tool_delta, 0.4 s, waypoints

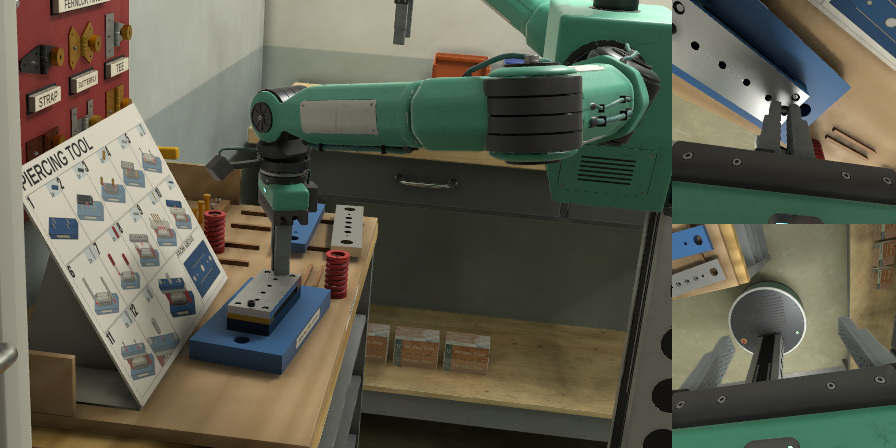R 139 225 1873, 0 100 0, 16 1 99, 110. L -46 472 1264, 2 100 0, -25 1 97, 7. Base. Camera 566, 2 31 95, 100 -6 0

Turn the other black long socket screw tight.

R500500500 L500499500500500495515 B500500500
